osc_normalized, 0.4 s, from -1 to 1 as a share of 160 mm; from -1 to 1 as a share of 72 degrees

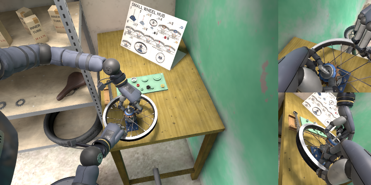R 400 168 81, 18 29 -94, 50 80 34, 8, tips 18 34 124, 23 58 126, 4 57 125, -13 57 121, -28 54 109. L 480 266 95, -14 -15 -98, -79 62 2, 22, tips 29 -22 108, 17 -72 108, 6 -45 63, -10 -42 56, -22 -41 51. Base. Camera 475 -289 897, 6 63 -77, 98 -17 -6

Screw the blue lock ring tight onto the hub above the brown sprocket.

[0.000, 0.000, 0.000, 0.000, 0.000, 0.000, 1.00, -0.004, -0.004, -0.006, 0.000, 0.000, 0.000, 0.000, 0.000, 0.000, 0.000, 0.000, 0.000, 0.000, 0.000, 0.000, 0.014, 0.008, 0.007, -0.002, -0.004, 0.030, 0.86, 0.000, 0.000, 0.000, 0.000, 0.000, 0.000, 0.000, 0.000, 0.000, 0.000, 0.000, 0.000, 0.000, 0.000, 0.000, 0.000, 0.000, 0.000]
